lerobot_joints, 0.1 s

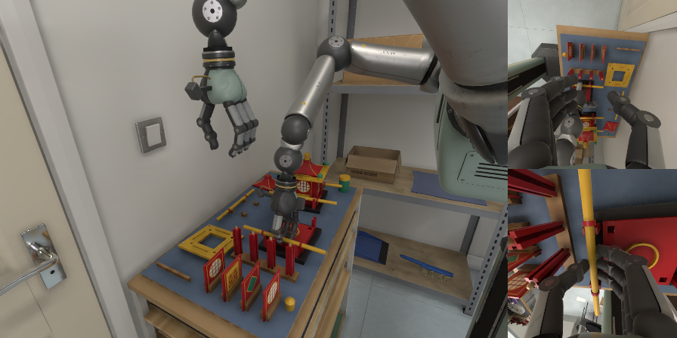R joints 106 -6 -129 96 -38 9 -77, 454 100 76, 1 17 -98, 0 -98 -17, 7, tips 0 -12 144, 23 12 146, 0 12 146, -23 12 146. L joints 147 35 -133 104 -74 41 -32, 506 254 397, 0 0 -100, 100 0 0, 45, tips 0 32 145, 23 -30 147, 0 -30 147, -23 -30 147. Torso joints 790. Base. Camera 188 670 556, 48 -79 -39, -86 -51 -5
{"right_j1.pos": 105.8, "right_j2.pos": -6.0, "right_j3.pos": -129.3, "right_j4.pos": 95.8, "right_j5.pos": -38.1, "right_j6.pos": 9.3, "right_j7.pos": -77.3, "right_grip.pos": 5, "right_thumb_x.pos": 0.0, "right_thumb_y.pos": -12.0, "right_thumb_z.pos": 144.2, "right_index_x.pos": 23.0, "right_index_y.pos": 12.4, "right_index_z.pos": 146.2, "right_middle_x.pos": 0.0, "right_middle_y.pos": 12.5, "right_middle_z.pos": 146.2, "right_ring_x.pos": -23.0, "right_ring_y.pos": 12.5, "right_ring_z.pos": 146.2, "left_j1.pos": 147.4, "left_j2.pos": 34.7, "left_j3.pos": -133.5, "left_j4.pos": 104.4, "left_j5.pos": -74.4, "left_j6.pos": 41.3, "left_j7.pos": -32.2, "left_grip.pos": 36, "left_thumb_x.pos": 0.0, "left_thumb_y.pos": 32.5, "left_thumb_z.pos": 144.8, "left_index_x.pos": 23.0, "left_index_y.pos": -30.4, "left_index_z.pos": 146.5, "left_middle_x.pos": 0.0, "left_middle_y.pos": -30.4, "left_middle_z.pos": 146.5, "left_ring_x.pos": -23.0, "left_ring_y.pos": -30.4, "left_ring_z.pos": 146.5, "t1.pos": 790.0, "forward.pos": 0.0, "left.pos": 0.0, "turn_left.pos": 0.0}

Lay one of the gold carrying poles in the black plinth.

{"right_j1.pos": 105.1, "right_j2.pos": -6.1, "right_j3.pos": -129.6, "right_j4.pos": 95.5, "right_j5.pos": -37.8, "right_j6.pos": 8.8, "right_j7.pos": -77.6, "right_grip.pos": 0, "right_thumb_x.pos": 0.0, "right_thumb_y.pos": 2.2, "right_thumb_z.pos": 138.0, "right_index_x.pos": 23.0, "right_index_y.pos": 4.5, "right_index_z.pos": 143.2, "right_middle_x.pos": 0.0, "right_middle_y.pos": 4.5, "right_middle_z.pos": 143.2, "right_ring_x.pos": -23.0, "right_ring_y.pos": 4.6, "right_ring_z.pos": 143.2, "left_j1.pos": 147.4, "left_j2.pos": 34.7, "left_j3.pos": -133.5, "left_j4.pos": 104.5, "left_j5.pos": -74.4, "left_j6.pos": 41.3, "left_j7.pos": -32.1, "left_grip.pos": 36, "left_thumb_x.pos": 0.0, "left_thumb_y.pos": 31.8, "left_thumb_z.pos": 144.5, "left_index_x.pos": 23.0, "left_index_y.pos": -30.8, "left_index_z.pos": 146.6, "left_middle_x.pos": 0.0, "left_middle_y.pos": -30.8, "left_middle_z.pos": 146.6, "left_ring_x.pos": -23.0, "left_ring_y.pos": -30.8, "left_ring_z.pos": 146.6, "t1.pos": 790.0, "forward.pos": -0.2, "left.pos": 0.1, "turn_left.pos": 0.0}
